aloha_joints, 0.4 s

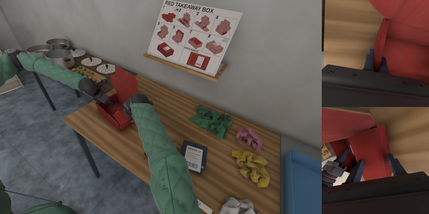R joints 114 46 -113 111 -64 48 -122, 749 -91 880, 11 54 -84, -3 -84 -54, 62. L joints 98 45 -98 119 63 -76 76, 771 132 823, 52 -2 -85, -3 -100 0, 9. Torso joints 442. Base. Camera 394 -572 1475, 60 45 -66, 66 -75 8
[1.707, 0.792, -1.703, 2.074, 1.098, -1.334, 1.325, 0.08, 1.989, 0.811, -1.970, 1.937, -1.111, 0.842, -2.137, 0.56, 0.442, 0.000, 0.000, 0.000]

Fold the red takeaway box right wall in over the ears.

[1.700, 0.791, -1.707, 2.076, 1.077, -1.327, 1.336, 0.00, 2.171, 0.568, -2.198, 2.021, -1.673, 0.958, -1.635, 0.38, 0.440, 0.000, 0.000, 0.000]
